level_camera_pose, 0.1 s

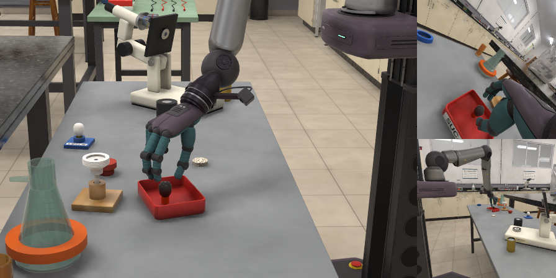R -72 463 1141, -16 97 -17, -68 -24 -70, 46, tips 15 16 124, 23 77 125, 7 78 125, -10 40 62, -22 39 56. Camera 529, 0 33 95, 100 -1 0
R482616535484597483432476430046t500500500i500500500m500500500r500500500l500500500

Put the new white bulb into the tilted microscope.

R477604543480596480430472435046m499500500r500500501l501500501
